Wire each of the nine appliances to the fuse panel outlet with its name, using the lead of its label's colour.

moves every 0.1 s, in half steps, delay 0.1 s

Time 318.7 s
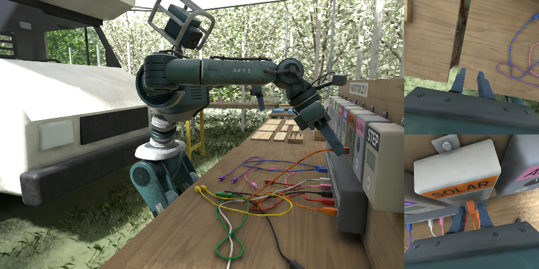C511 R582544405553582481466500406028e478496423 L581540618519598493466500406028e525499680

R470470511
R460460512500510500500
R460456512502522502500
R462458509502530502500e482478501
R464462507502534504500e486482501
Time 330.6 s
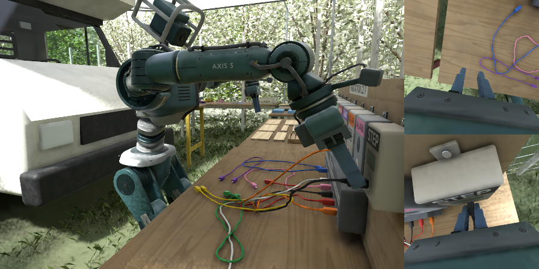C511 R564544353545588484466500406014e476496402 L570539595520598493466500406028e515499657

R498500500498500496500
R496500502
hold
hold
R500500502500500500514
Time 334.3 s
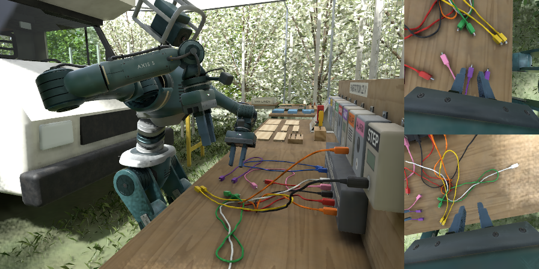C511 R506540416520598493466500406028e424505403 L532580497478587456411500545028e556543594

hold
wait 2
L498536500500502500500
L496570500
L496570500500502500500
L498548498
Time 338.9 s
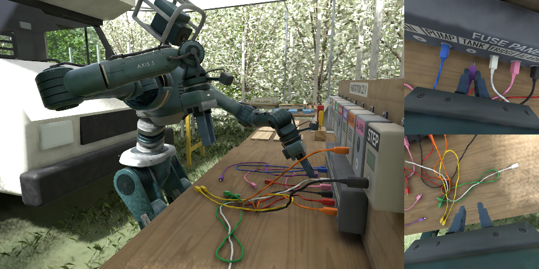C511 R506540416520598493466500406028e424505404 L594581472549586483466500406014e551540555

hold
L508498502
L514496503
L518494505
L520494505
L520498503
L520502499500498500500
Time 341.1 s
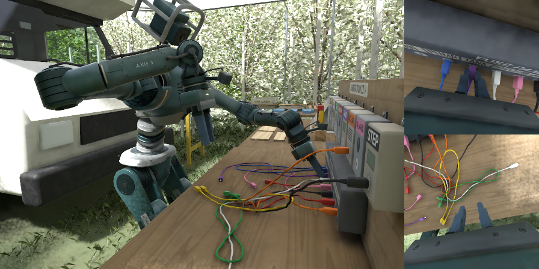C511 R506540416520598493466500406028e424505404 L603581472550584482467500406014e551538552

hold
hold
hold
L510504496e506500510
L498502500
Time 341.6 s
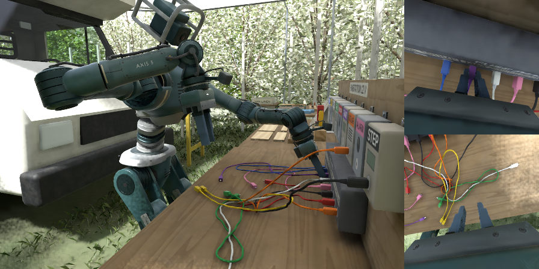C511 R506540416520598493466500406028e424505404 L603581472545588485467501406014e551536550

L496502500498500496500
hold
hold
hold
L498500500500500500514
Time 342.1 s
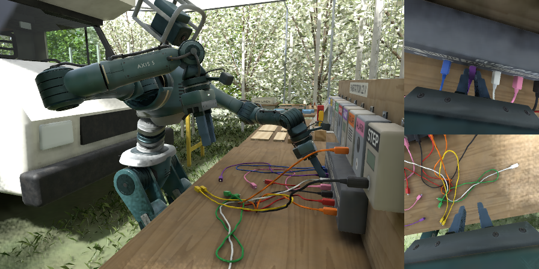C511 R506540416520598493466500406028e424505403 L603581472548586483467500406014e552536552

hold
hold
hold
L502500500
hold
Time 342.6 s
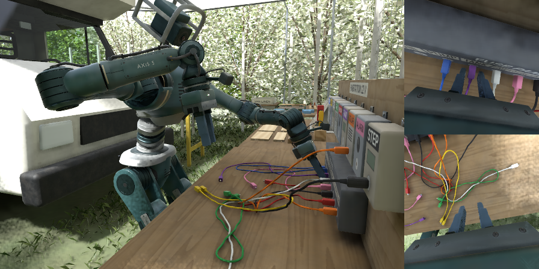C511 R506540416520598493466500406028e424505403 L602581472548586483467500406028e552536552

hold
hold
R511504514500490498500 L484482507
R523508527498478498500 L466460511500500502500
R538512543498464496500 L451438520500500504500
R546516554500454494500 L443426528502500504500
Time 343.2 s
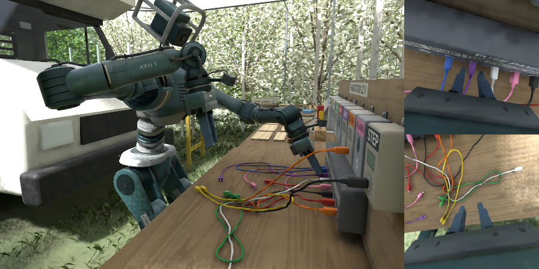C511 R509541419521598494474500404028e426504403 L599577473547587483467500406028e553537554

R550516560500452494500 L446430548504500506500
R552516560500450492500 L455440572504500508500
R550516560502450492500e552478490 L470458593502500508500e521502573
R548516560502452494500 L478470603502500508500
R550516560502452492500 L484478609504500508500
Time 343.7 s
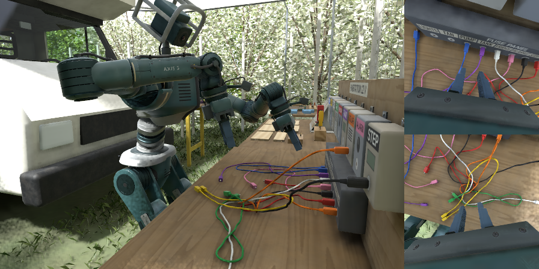C511 R522546435527596505519500402028e439499399 L586560488543589484466500406028e558536567

R550518560504452494500 L486482611504500508500e518484599
R548516560504450494500 L486482611504500508500e522454611
R548516560504450494500 L486480613504500508500e515442616
R548516560504452494500 L486480611504500510500e502444614
R546516560504452494500 L486482611504500510500e488452615
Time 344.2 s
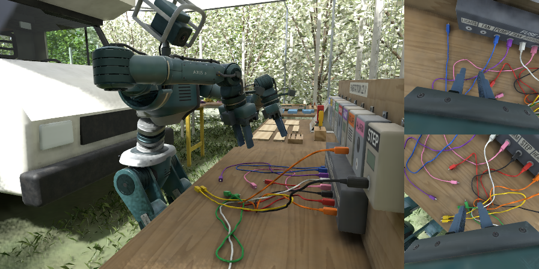C511 R535551451526594520561500421028e458494399 L581554518537592487466500406028e562530596

R546514560506452494500 L486482611502500510500e474464609
R546514560506450496500 L486480613502500508500
R546516560506450496500e577500523 L486480611504500508500
R544518558506452496500 L486482609504498508500
R544520558506452496500 L486482611504498508500
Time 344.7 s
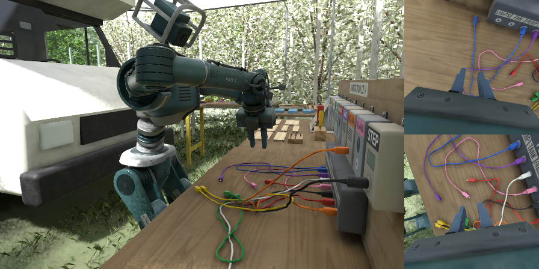C511 R548555468516592535590500457028e480494404 L577548548530595489466500406028e554520625

R542522556506450498500 L486480611502500508500
R540530552508450498500 L486480609502500508500
R536540549508452498500 L486480609504500508500
R530552541506452500500 L486480605504500508500
R521560531506450500500e554540548 L488482595502500508500
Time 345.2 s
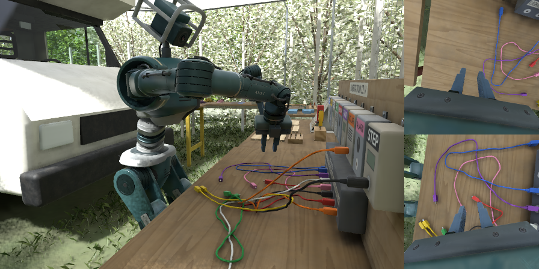C511 R559563483499589545600500502028e500502414 L573543578524597492466500406028e532509649

R511566520506454500500e542540542 L491486572
R504562508506460500500e529540535 L494492548502500504500
R500550502504468500500 L499496524
R498532500502478500500
R498516500 L500500500
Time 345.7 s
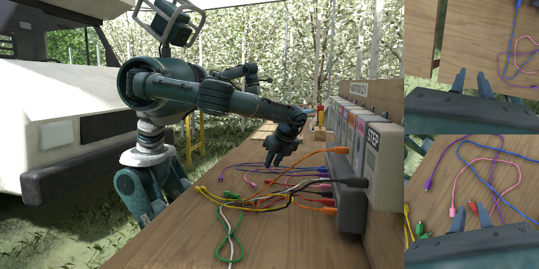C511 R562579488479587546591500541028e511513425 L571540595519598493466500406028e515499657

hold
R500500498500500498500
hold
R500500500500500500500
hold
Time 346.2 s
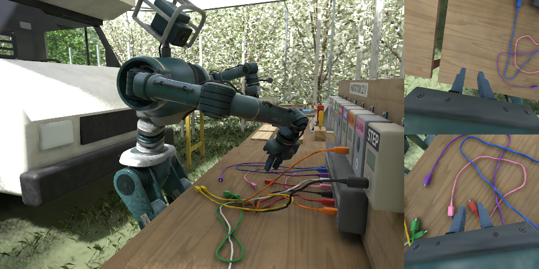C511 R562581488477587545589500546028e511514426 L571540595519598493466500406028e515499657

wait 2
R500510502496490498500
R500520504492480496500
R498528506490476492500
R498530504488474492500
R498530502488472492500
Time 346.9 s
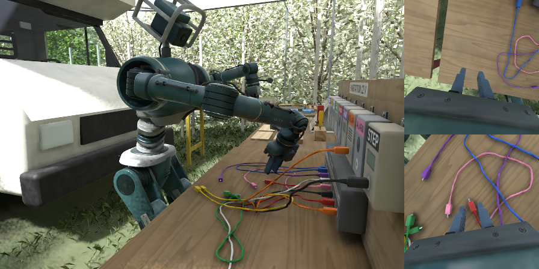C511 R562584489475589538583500556028e514515430 L571540595519598493466500406028e515499657

R500530500490474492500
R500532500494484494500e507506514
R500532502e504508510
R500520500
hold
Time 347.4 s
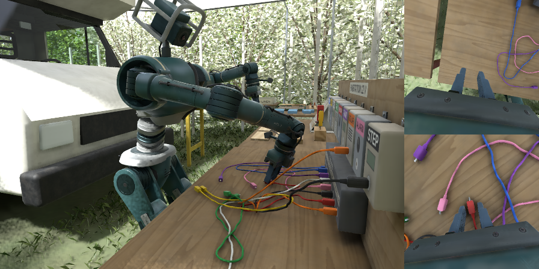C511 R561594489474593526572501570028e517517435 L571540595519598493466500406028e515499657

R502500500
R502500500500500500472
R500500500
hold
hold
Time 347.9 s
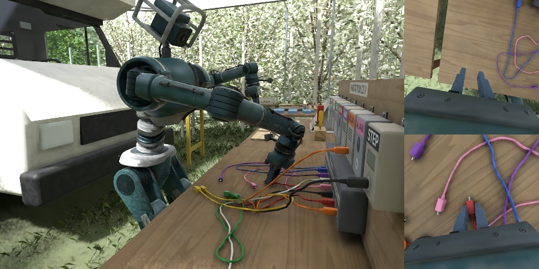C511 R562594489474593526572501570015e517517435 L571540595519598493466500406028e515499657

hold
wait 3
R502482500500504500500
R502466498500510500500
R506460496502526500500
R510462496502540502500
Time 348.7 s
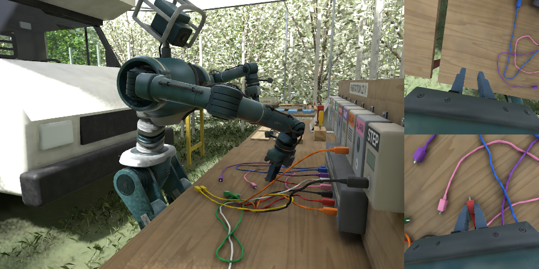C511 R562590489475593527574500567014e516515434 L571540595519598493466500406028e515499657

R512462494504548502500e483476471
R512462492504550502500
R512464490502550502500
R514464489502550502500
R516464489504550502500
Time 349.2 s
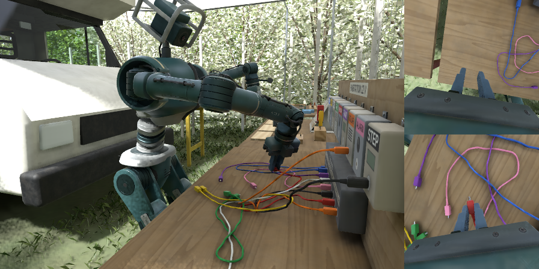C511 R565580487488592537595500530014e511510425 L571540595519598493466500406028e515499657

R516464489504550500500
R516466487502550500500e481470479
R515464485502550500500
R515464485504550500500
R515466485504550500500
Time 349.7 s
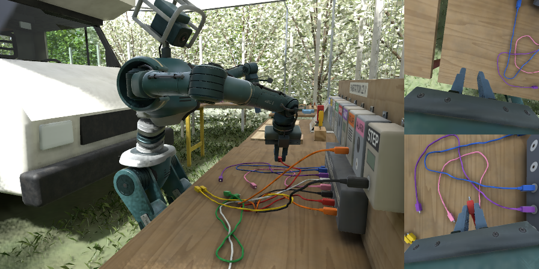C511 R569570484508591541598500482014e505503419 L571540595519598493466500406028e515499657

R515466485502550500500
R515464483502550500500e486464491
R515466483502550500500e486460493
R515466481502550500500
R515468481502550500500
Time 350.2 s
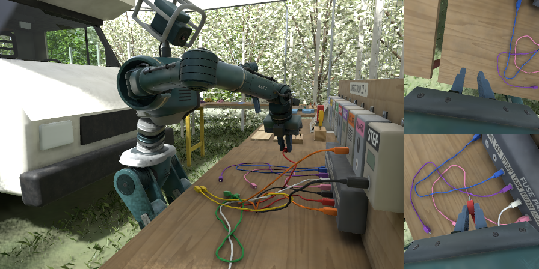C511 R574560479527590535579500439014e500495415 L571540595519598493466500406028e515499657

R517466481502550498500
R517468481502550498500
R517468479502550498500
R519468477502552498500e502468510
R521470477502552498500e509464518
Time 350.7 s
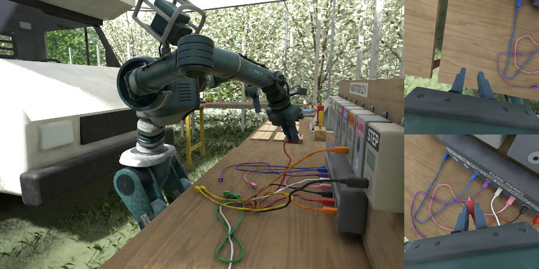C511 R578551474542589520543500410014e499487416 L571540595519598493466500406028e515499657

R523474477500550498500e513472520
R525476477500550498500e515478519
R527478475500550498500e519482523
R527484475500550498500e523484527
R529492475500548498500e525490529
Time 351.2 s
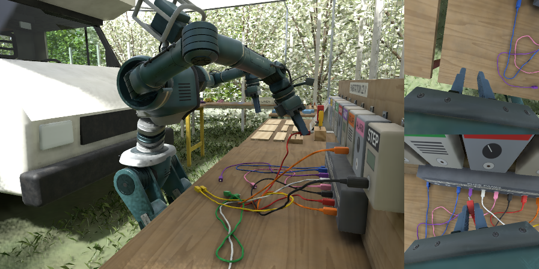C511 R585544468549587498497500400014e502480421 L571540595519598493466500406028e515499657

R529498479500542498500e525492529
R525502483500528498500e521500521
R522502487500512500500
R512504492
R506500498500500500500
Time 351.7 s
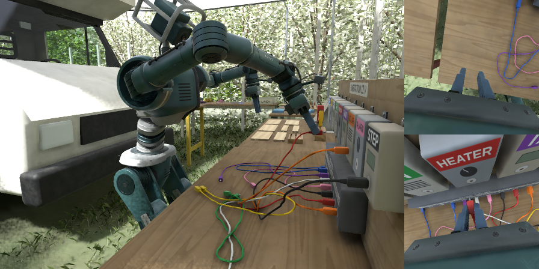C511 R592543462547587483466500406014e508479427 L571540595519598493466500406028e515499657

hold
hold
hold
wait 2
R506498494
R511496486
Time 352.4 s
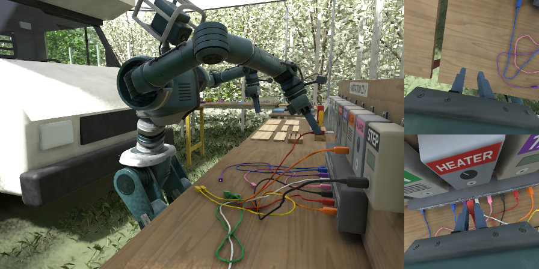C511 R593543462547587483466500406014e508479427 L571540595519598493466500406028e515499657

R513494481
R515494481502500502500
R517496485
R520500489
R518504491
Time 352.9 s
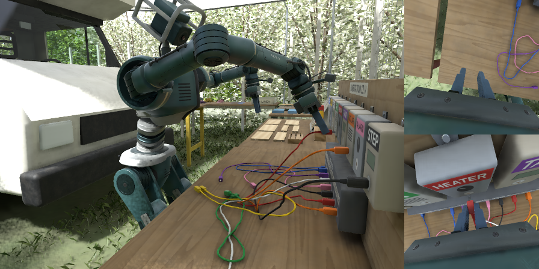C511 R597542458546587484466500406014e509480427 L571540595519598493466500406028e515499657

R516506493
R514504495
R516502493
R514502493
hold
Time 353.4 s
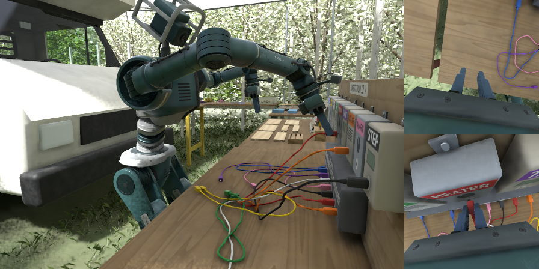C511 R600543457545588484466500406014e511482428 L570540595520598493466500406028e515499657

hold
R518502493498502492500
R522504491496500488500
R524506491495500486500
R520506491496500488500
R522504491498500494500
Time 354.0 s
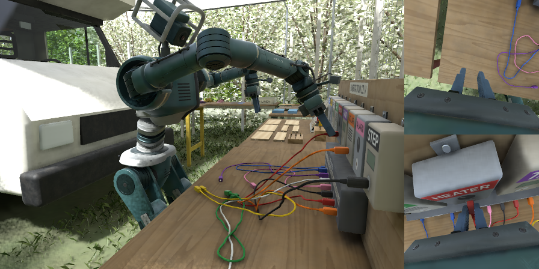C511 R601544456549585482466500406014e511482428 L570539595520598493466500406028e515499657

R522504491500500502500
R522502491502500506500e508500512
R520502491504500506500e508498512
R520502491502500502500e506506506
Re504504504
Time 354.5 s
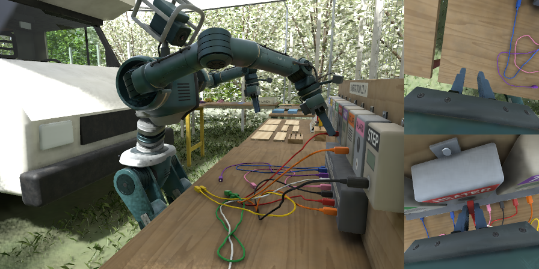C511 R601543456544588484466500406014e512482430 L570539595520598493466500406028e515499657

hold
hold
R508502496
R498500500
hold
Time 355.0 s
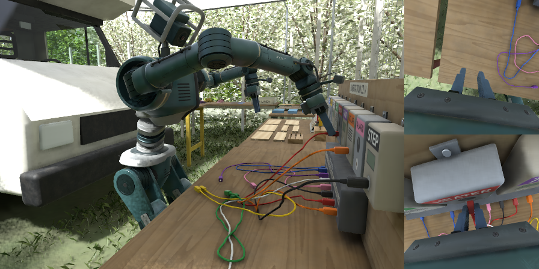C511 R601543456544588484466500406014e512482430 L570540595520598493466500406028e515499657

R498500502
hold
hold
R498500500500500502514
R500500500
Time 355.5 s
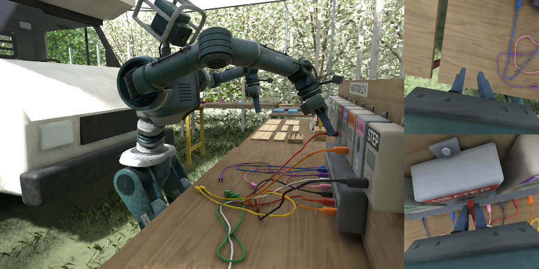C511 R601543456545588484466500406014e511482429 L571540595519598493466500406028e515499657

R500500500500500500500
hold
hold
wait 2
R484484507
R466472513500502500500
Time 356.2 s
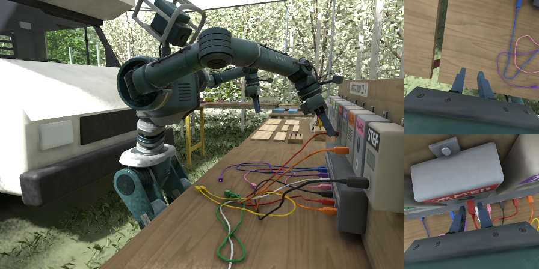C511 R601543456545588484466500406028e511482429 L571540595519598493466500406028e515499657

R443478524500512500500
R427498533500522500500e482470495
R423522533500530500500e490476502
R427540533500534500500
R429552533500538500500
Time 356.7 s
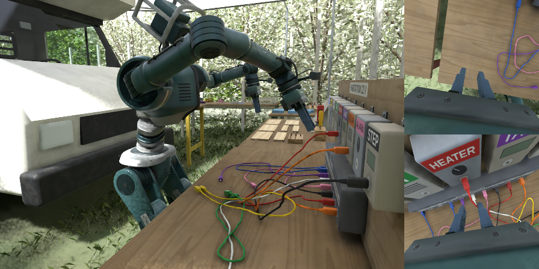C511 R585541463543588477452500412028e506475427 L571540595519598493466500406028e515499657

R433556533500538500500
R433558533500538502500
R433556531500538502500e529512531
R433556533498536500500
R435558533498536500500
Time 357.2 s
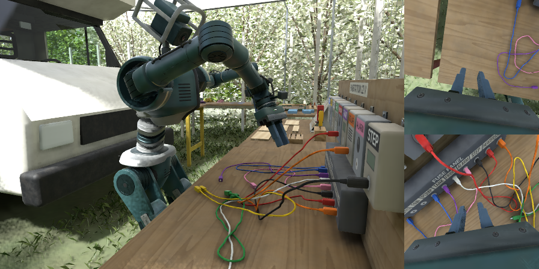C511 R566556472532587463425500434028e512478433 L571540595519598493466500406028e515499657

R435560531500538500500
R437562530500538500500
R445562526500536500500e529540535
R455562522500532500500e525540533
R474550513500524500500
